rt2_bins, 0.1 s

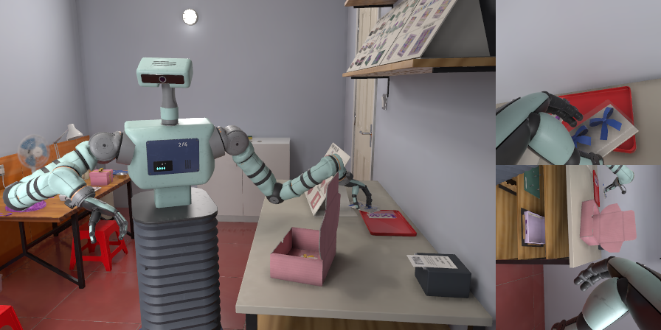R 464 -225 173, 54 2 -84, -3 100 0, 56, tips 13 5 105, 18 73 105, 4 74 105. L 267 695 110, 28 14 -95, 28 -96 -6, 51, tips 13 -9 105, 18 -72 105, 4 -72 105. Base. Camera 1534 -150 573, -94 28 -20, 29 96 -2

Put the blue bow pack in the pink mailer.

0 128 128 128 128 128 128 77 128 128 128 128 128 128 128 128 128 130 114 131 126 129 108 141 128 128 128 128 128 128 128 128 128 128 128 128
